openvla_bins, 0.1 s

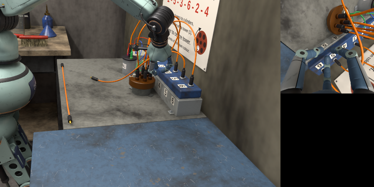R 74 -97 1127, 2 58 81, 61 -65 45, 21, tips 0 -20 146, 16 9 146, -16 9 145. Base. Camera 552, 8 -90 -42

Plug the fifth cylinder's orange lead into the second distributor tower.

109 127 132 130 119 131 44 128 128 128 128 128 128 128 128 128 128 128 128
